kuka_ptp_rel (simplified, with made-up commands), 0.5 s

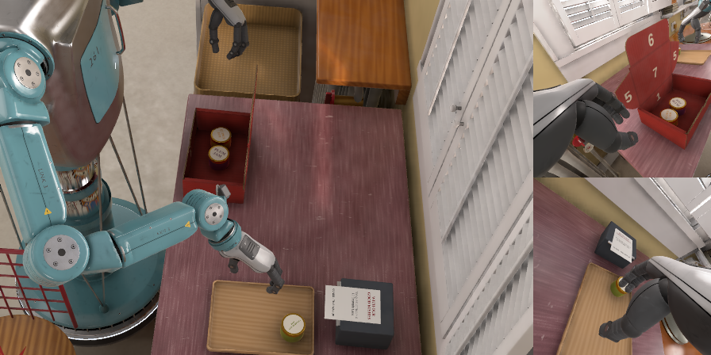R joints 42 57 -60 104 26 -65 70, 491 -334 886, -1 0 -100, 95 -30 -1, 68, tips 15 6 124, 21 88 125, 4 88 125. L joints -5 15 18 127 58 -89 -10, 350 227 950, -9 -42 -90, -92 39 -9, 26, tips 15 -27 124, 21 -67 126, 4 -67 126. Torso joints 380. Base. Camera 513 -1057 2224, -1 59 -81, 99 11 6

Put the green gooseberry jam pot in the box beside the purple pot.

R: PTP_REL {A1 6.24, A2 -7.12, A3 1.01, A4 -20.80, A5 2.02, A6 1.39, A7 -0.23}
R: GRIP(67.8)
L: PTP_REL {A1 -0.15, A2 -0.06, A3 0.01, A4 -0.06, A5 -0.02, A6 0.12, A7 -0.17}
L: GRIP(25.9)
SET_torso({t1 0.9})
